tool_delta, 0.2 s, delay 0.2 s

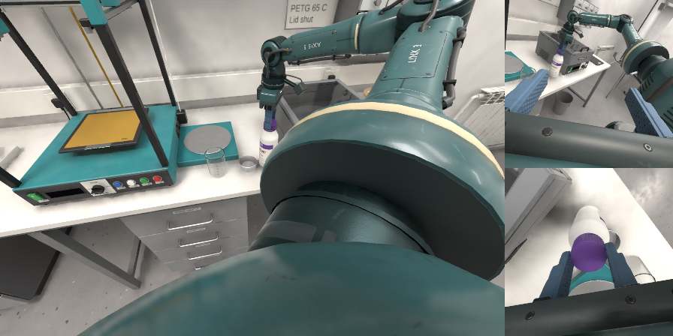R 60 357 559, 0 100 0, -34 0 -94, 42. L -341 143 44, 74 7 67, 67 -20 -72, 100. Camera 1415, 0 72 69, 100 0 0

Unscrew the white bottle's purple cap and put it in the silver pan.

R488532414496494483490 L500500500
